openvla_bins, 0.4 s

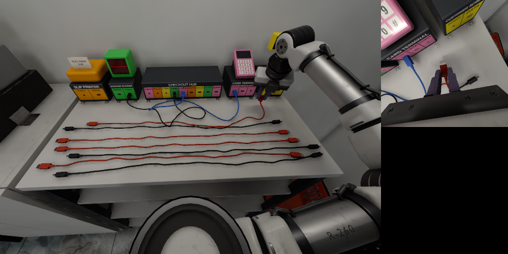R 283 -123 573, 8 42 91, 96 19 -18, 16. Base. Head 0 49. Camera 428, 0 -66 -75

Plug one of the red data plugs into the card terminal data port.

104 117 155 128 97 94 0 128 128 128 128 128
